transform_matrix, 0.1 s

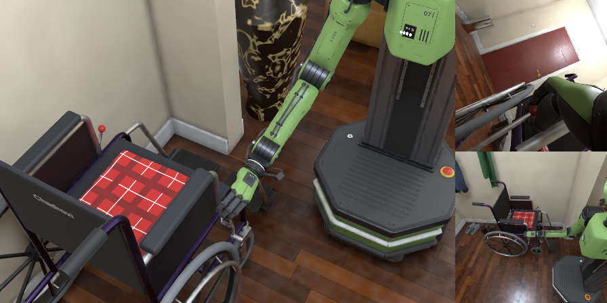R 595 -310 531, 69 -36 -63, 72 38 57, 6, tips 9 34 123, 21 53 123, 4 58 125, -12 53 122. Camera 1314 212 1887, -52 -36 -77, -50 86 -6
matrix: -0.032 0.723 0.690 0.595 0.849 0.384 -0.363 -0.310 -0.528 0.574 -0.626 0.531; gripper: 0.006; thumb: 0.009 0.034 0.123; index: 0.021 0.053 0.123; middle: 0.004 0.058 0.125; ring: -0.012 0.053 0.122

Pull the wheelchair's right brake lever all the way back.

matrix: -0.017 0.734 0.679 0.613 0.860 0.358 -0.365 -0.309 -0.511 0.577 -0.637 0.532; gripper: 0.000; thumb: 0.017 0.044 0.121; index: 0.021 0.050 0.122; middle: 0.005 0.054 0.123
